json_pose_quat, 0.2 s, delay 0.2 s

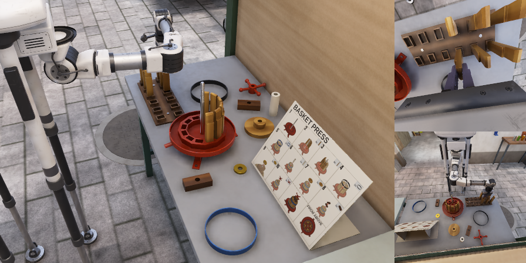R 664 306 916, 0 0 -100, -1 100 0, 11. Base. Camera 292 -1204 1798, 25 72 -64, 94 -34 -1
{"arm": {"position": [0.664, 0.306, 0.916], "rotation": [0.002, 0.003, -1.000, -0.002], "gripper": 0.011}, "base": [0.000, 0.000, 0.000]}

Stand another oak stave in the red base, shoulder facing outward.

{"arm": {"position": [0.669, 0.269, 0.950], "rotation": [0.001, -0.175, -0.985, -0.002], "gripper": 0.000}}
